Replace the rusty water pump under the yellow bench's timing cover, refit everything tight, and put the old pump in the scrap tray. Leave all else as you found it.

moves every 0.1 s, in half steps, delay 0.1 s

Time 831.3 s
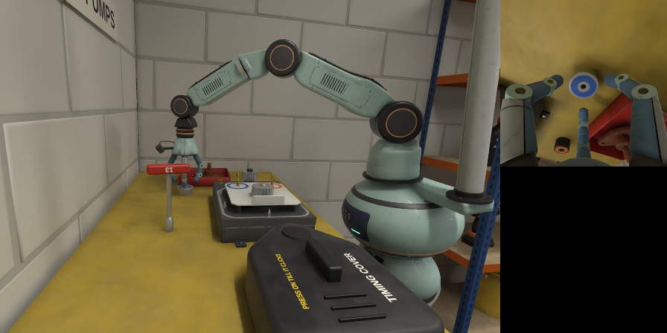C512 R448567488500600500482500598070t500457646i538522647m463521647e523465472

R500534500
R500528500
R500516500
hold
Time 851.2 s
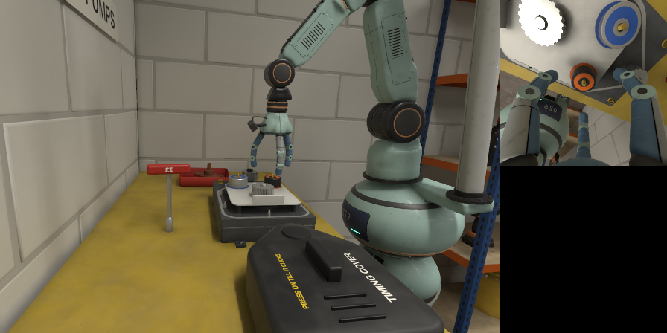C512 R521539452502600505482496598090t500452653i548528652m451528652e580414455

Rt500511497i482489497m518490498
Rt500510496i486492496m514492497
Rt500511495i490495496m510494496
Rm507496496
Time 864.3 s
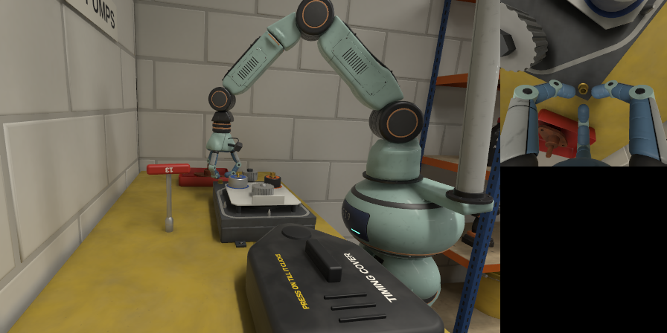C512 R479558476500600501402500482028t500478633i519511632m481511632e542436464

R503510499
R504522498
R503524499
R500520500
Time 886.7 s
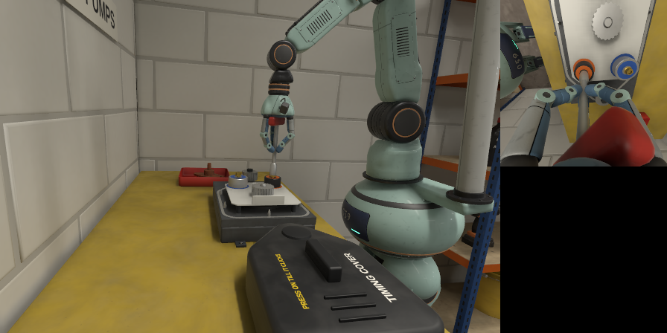C512 R521528452501600500420501560006t500489645i509505645m490506646e589412456

R500500500502610501500
R502498501500606500500
R501498503500608500500
R499500502500608500500
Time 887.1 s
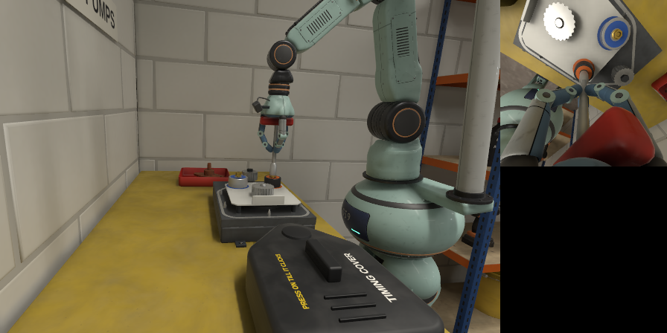C512 R521528452501600500490500599006t500489646i510505645m490505646e589412456

R500500500500608500500
R500498500500608500500
R500500500501608498500
R500500500501608498500
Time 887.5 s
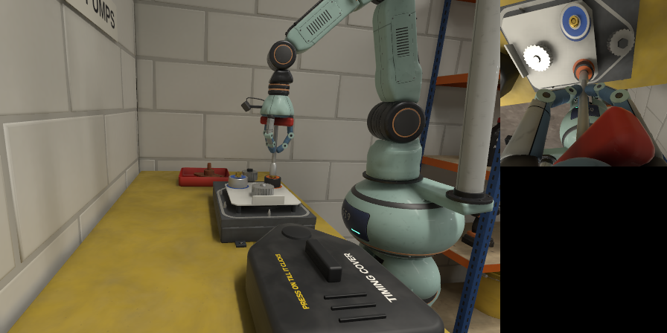C512 R520528452500600500566500576006t500489645i509505645m490505646e589412456

R500498500503598499500
R502492501502544501500
R502486501500490500500
R502482501500474500500
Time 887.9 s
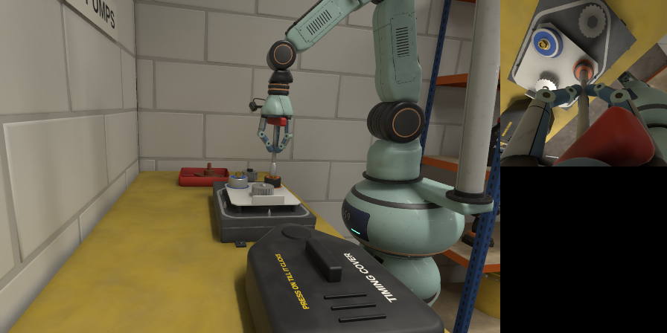C512 R520527452500600500594500535006t500489646i509505645m490505646e590412456

R500484500500472500500
R498490499500442500500
R500496500501406498500
R500500500501390498500
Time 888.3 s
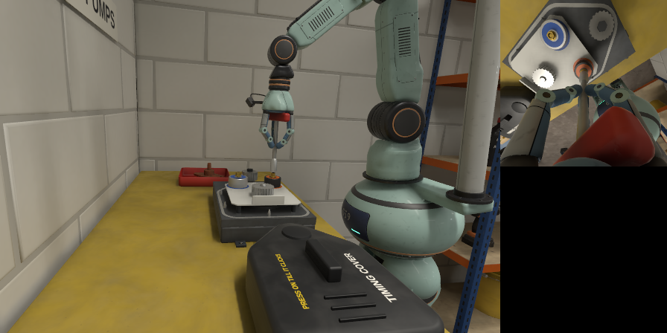C512 R520524452500600500575500567006t500489645i509505645m490505646e591411456

R500500500500386500500t499516490m520487485
R500498500498386499500
R503498499498388499500
R500500500500386500500
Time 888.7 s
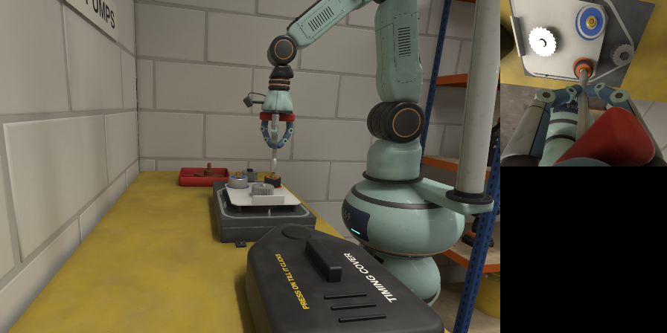C512 R521525452501600500498500600006t500489645i509505645m490505646e591411456

R500500500500386500500
R500498500500388500500
R500498500500386500500
R502500501500386500500
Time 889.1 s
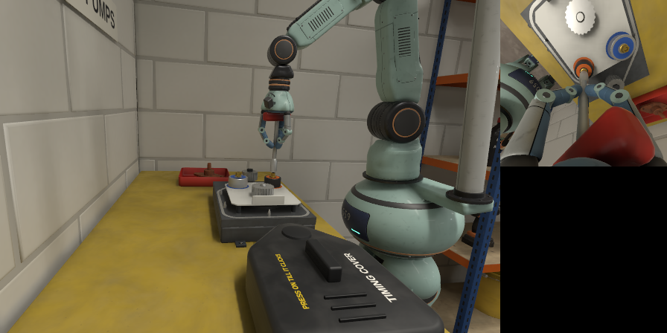C512 R521525452500600501423500564006t500489645i509505645m490505646e591411456

R502500501498388499500
R500498500498388499500
R499498502500386500500t499516491m520488486
R499500502500386500500t499516491
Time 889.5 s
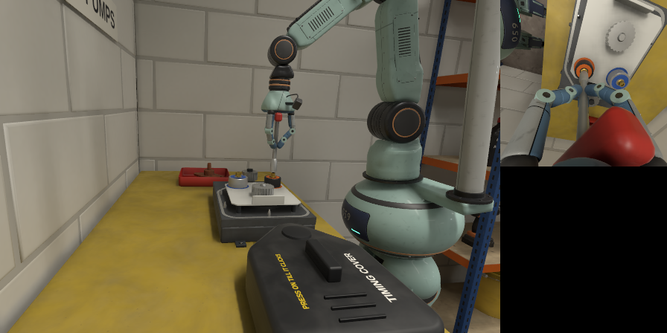C512 R521525453501600500401501483006t500489645i509505645m490505646e591411456

R500500500500386500500t499516491
R500498500500386500500t499516490
R500498500500388500500t499517490
R500498500500386500500t499517490
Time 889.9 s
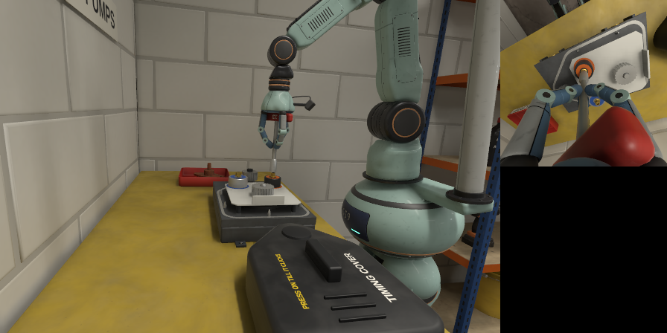C512 R521525453501600500449500414006t500489645i509505645m490505646e591411456

R500500500500384500500t499516490
R498500499502386501500t499516490
R498498499502386501500t499516490
R500498500500386500500t499516490
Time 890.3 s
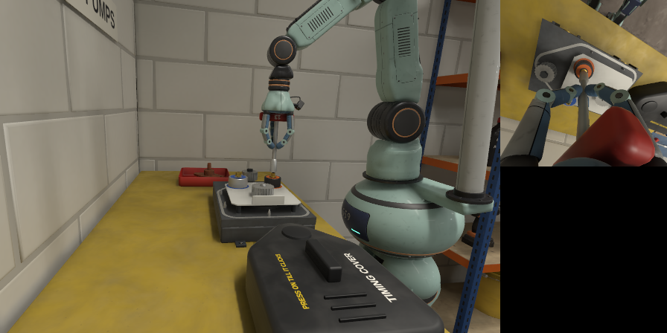C512 R520525453500600501532500405006t500489645i509505645m490505646e591411456

R500498500500394500500t499516490
R500500500500434500500t499516490
Rt499516490
Rt499516490
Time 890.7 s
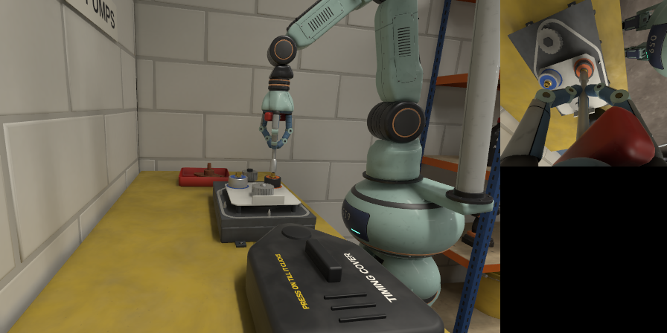C512 R520525453500600500581500442006t500489645i509505645m490505646e591411456

R500498500500500500500t499516490
Rt499516490
Rt499516490
R500502500t499516490
R500504500t499516490
R500506500t499516490
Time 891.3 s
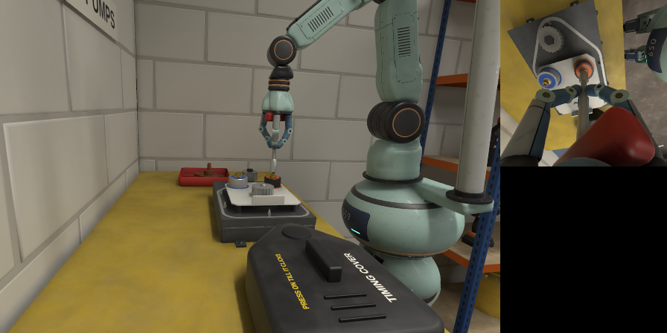C512 R520525453500600500581500442006t500489645i509505645m490505646e590412456

R500508500t499516490
R500508500t499516490
R500506500t499516490m521487485
Rt498516490
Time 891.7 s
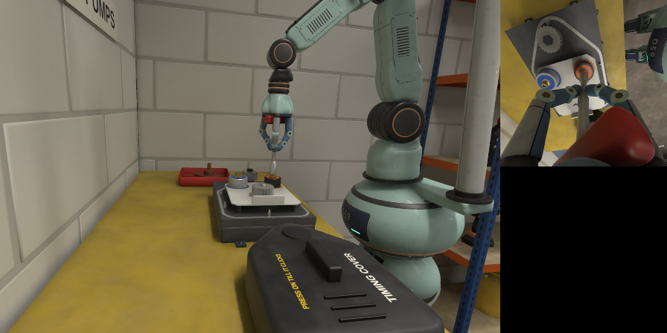C512 R520527453500600500581500442006t500489645i509505645m490505646e589412456

R502500501t498516490
Rt498516490
Rt498516491
R500500500500508500500t498516491
R500500500500546500500t498516491
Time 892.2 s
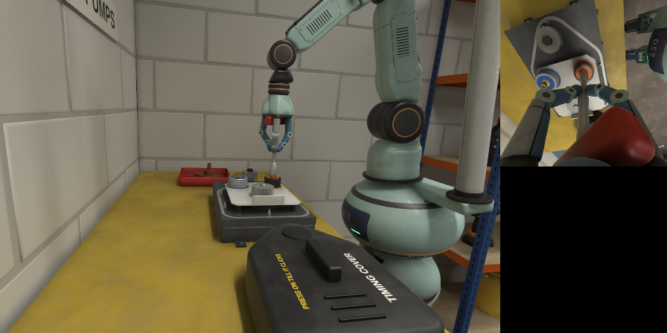C512 R520527453500600500581500441006t500489645i509505645m490505646e589412456

R500500500500586500500t498516490
R502500501500604500500t498516490
R502500501500610500500t498516490
R500500500500612500500t498516491
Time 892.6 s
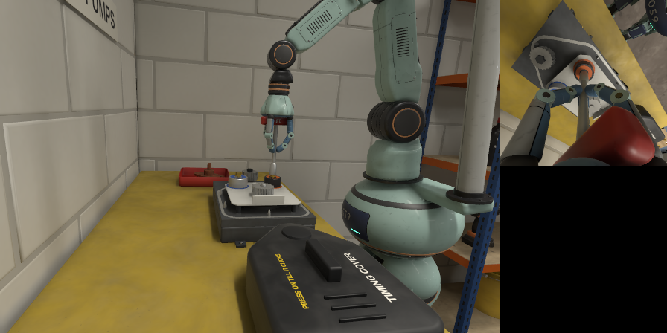C512 R521528453500600500530500405006t500489645i509505645m490505646e589412456

R500500500500608500500t498516491
R500500500500610500500t498516491
R500500500500608500500t498516491
R500500500500610500500t498516491
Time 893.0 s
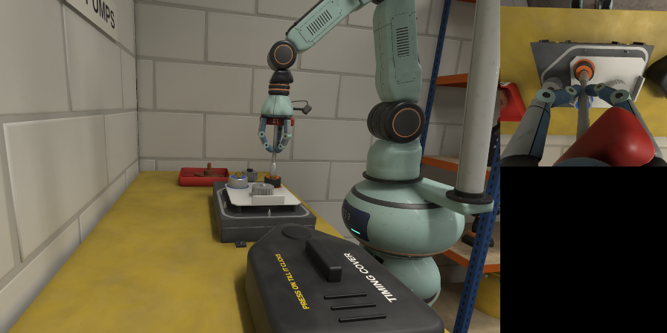C512 R521528453500600500450500414006t500489645i509505645m490505646e589412456

R500500500500610500500t498516490
R500500500500608500500t498516490
R500500500500610500500t498516490
R500500500500610500500t498516490
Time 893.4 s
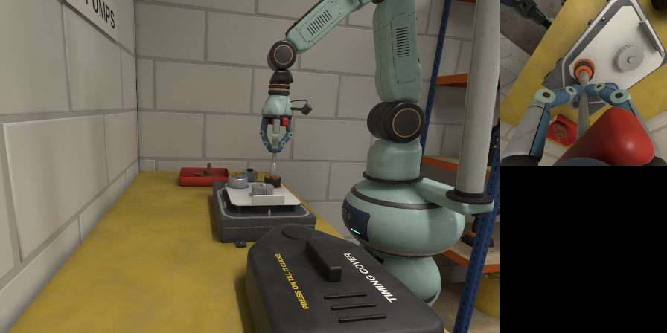C512 R521528453501600500402501479006t500489645i509505645m490505646e589412456

R500500500500608500500t498516491
R500500500500610500500t498516491
R500500500502608501500t498516491
R500500500502610501500t498516490
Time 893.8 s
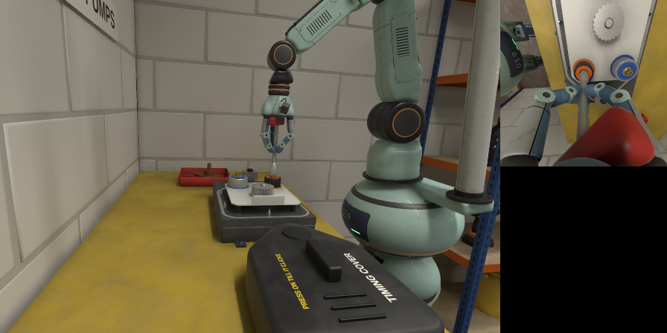C512 R521528452501600500419500558006t500489645i509505645m490505646e589412456

R500500500500610500500t498517490m521488485
R502500501500610500500t498517490
R502500501500610500500t498517490
R500500500500610500500t498517490
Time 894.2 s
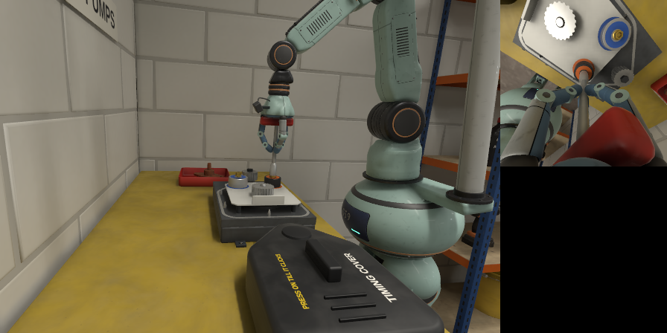C512 R521528452500600500488500599006t500489646i510505645m490505646e589412456

R500498500500610500500t498517490
R500498500501610498500t498517490
R500500500501608498500t498517490
R500500500500610500500t498517490
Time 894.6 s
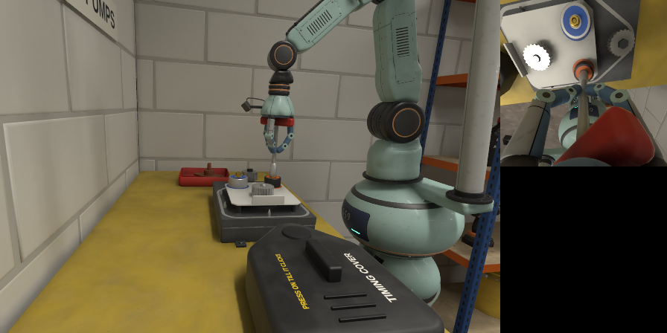C512 R520528452500600500565500576006t500489646i510505645m490505646e589412456

R502498501500598500500t498517490
R502492501500546500500t498517490
R500486500501490498500t498517490
R500482500501474498500t498517490
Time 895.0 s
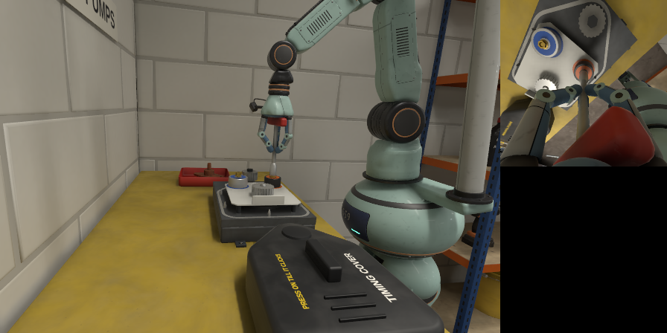C512 R520528452500600500594500533006t500489646i509505645m490505646e589412456

R500484500500472500500t498517490
R500492500500442500500t498517490
R500496500500406500500t498517490
R500498500500392500500t498517490
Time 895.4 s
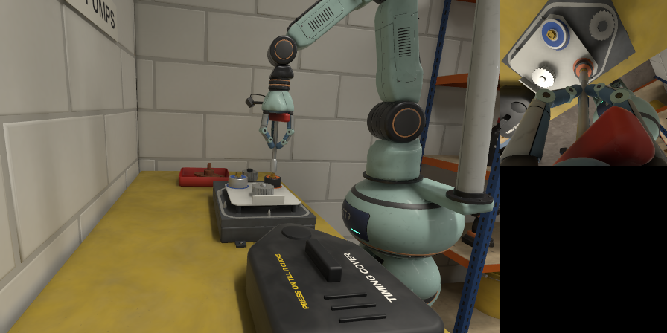C512 R521525452500600500580499560006t500489645i509505645m490505646e591411456

R500498500500388500500t498517490
R503500499500386500500t498517490
R500500500500386500500t498517490
R500500500500386500500t498517490
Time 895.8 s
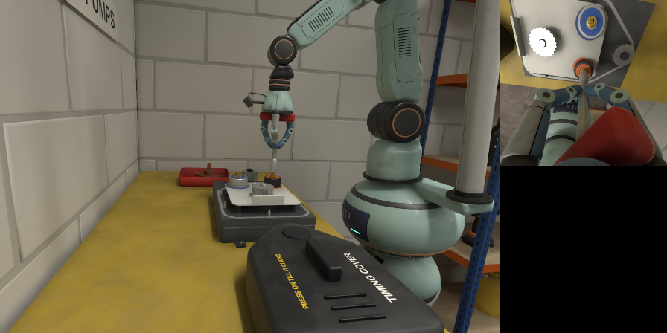C512 R521525452500600500509499600006t500489645i509505645m490505646e591411456

R500498500500386500500t498517490
R502498501500386500500t498517490
R502500501501386498500t498517490
R500500500501388498500t498517490
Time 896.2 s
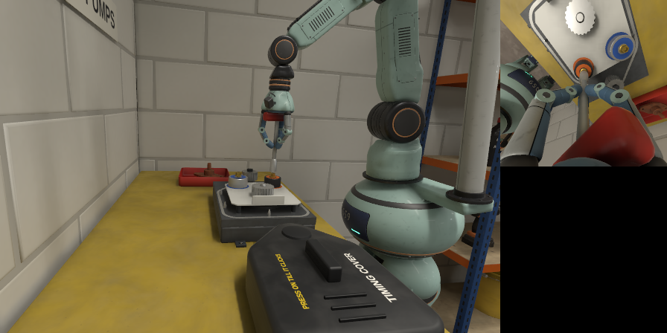C512 R521525453500600500423500564006t500489645i509505645m490505646e591411456

R500498500498386499500t498517490
R500498500498386499500t498517490
R499498502500386500500t498517490
R499500502500386500500t498517490
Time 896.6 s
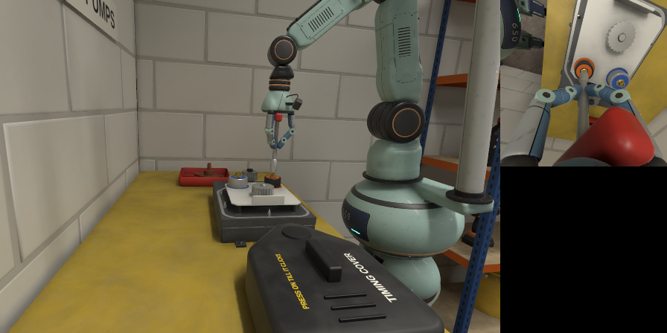C512 R521525453501600500401501483006t500489645i509505645m490505646e591411456

R500500500500386500500t498517490
R500498500500386500500t498517490
R500498500500386500500t498517490m521487485
R500498500500386500500t498517490
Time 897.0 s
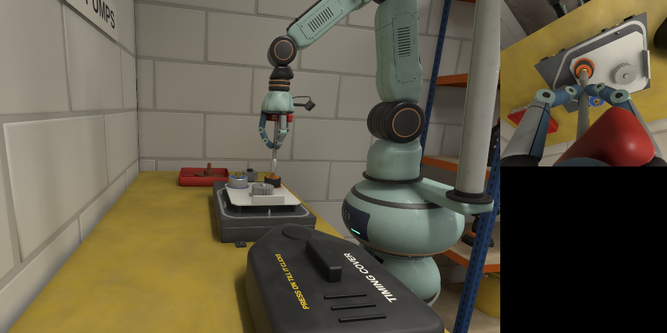C512 R521525453501600500449500414006t500489645i509505645m490505646e591411456

R500500500500386500500t498517490
R500500500500386500500t498517490
R500500500500388500500t498517490
R500498500500388500500t498517490
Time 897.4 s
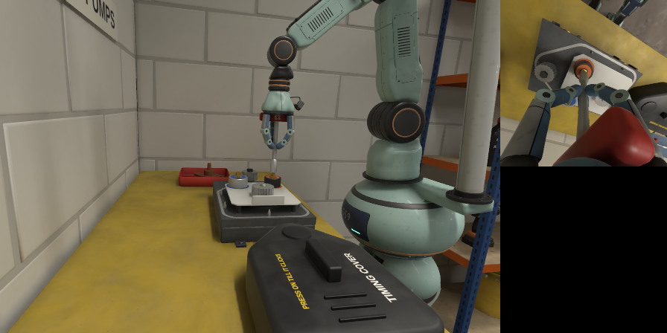C512 R521525453501600500522500403006t500489645i509505645m490505646e591411456

R500498500500394500500t498517490
R500498500500434500500t498517490
R500498500500476500500t498517490
Rt498517490
